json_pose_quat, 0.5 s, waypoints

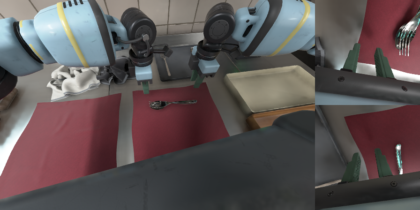R 477 -248 45, 1 1 -100, -100 10 0, 30. L 498 -47 44, 0 0 -100, -99 10 0, 30. Base. Head -14 57. Camera 192 -17 387, 52 -13 -84, -25 -97 0
{"right": {"position": [0.477, -0.248, 0.045], "rotation": [0.005, -0.672, 0.740, 0.002], "gripper": 0.030}, "left": {"position": [0.498, -0.047, 0.044], "rotation": [0.002, 0.669, -0.743, -0.001], "gripper": 0.030}, "base": [0.000, 0.000, 0.000], "head": [-0.248, 0.999]}

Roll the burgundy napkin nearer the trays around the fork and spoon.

{"right": {"position": [0.473, -0.247, 0.014], "rotation": [0.005, -0.672, 0.740, 0.001]}, "left": {"position": [0.497, -0.047, 0.013], "rotation": [0.003, 0.672, -0.740, 0.000]}}
